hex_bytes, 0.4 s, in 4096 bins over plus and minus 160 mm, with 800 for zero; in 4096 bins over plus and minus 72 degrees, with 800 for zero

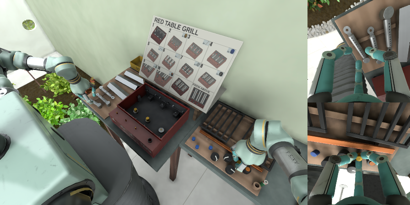R 303 654 214, 0 100 0, 46 0 -89, 11, tips 0 -12 146, 12 7 146, -12 7 146. L -401 622 573, 7 99 10, 58 -12 81, 38, tips 0 27 147, 23 -13 146, -23 -13 146. Base. Camera 676, -5 77 64, 100 7 0

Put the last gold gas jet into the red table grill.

7D87CC6757FF7FF7B7FFF800800800800800800800800800800800800800800800BC2800800800800800800800800800800800800
